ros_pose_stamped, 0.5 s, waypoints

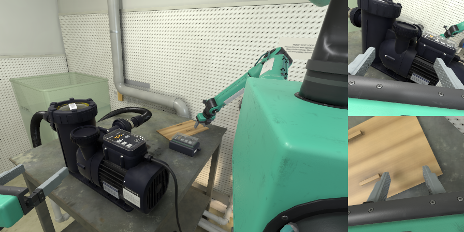R 307 -766 35, 33 -40 -86, -76 -65 1, 60. L 579 65 241, 14 -99 -7, -98 -15 10, 110. Base. Camera 197 288 534, 25 -89 -39, -96 -29 5
right_pose: {position: {x: 0.3069, y: -0.7658, z: 0.0348}, orientation: {x: 0.875, y: -0.401, z: 0.243, w: 0.115}}
right_gripper: {position: 0.0602}
left_pose: {position: {x: 0.5787, y: 0.0655, z: 0.2407}, orientation: {x: 0.576, y: -0.452, z: 0.493, w: 0.470}}
left_gripper: {position: 0.1100}
base: {forward: 0.0000, left: 0.0000, turn_left: 0.000}

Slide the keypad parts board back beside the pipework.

right_pose: {position: {x: 0.3095, y: -0.7688, z: 0.0169}, orientation: {x: 0.876, y: -0.401, z: 0.243, w: 0.115}}
left_pose: {position: {x: 0.5787, y: 0.0657, z: 0.2407}, orientation: {x: 0.575, y: -0.452, z: 0.494, w: 0.470}}
base: {forward: -0.0001, left: -0.0001, turn_left: 0.000}
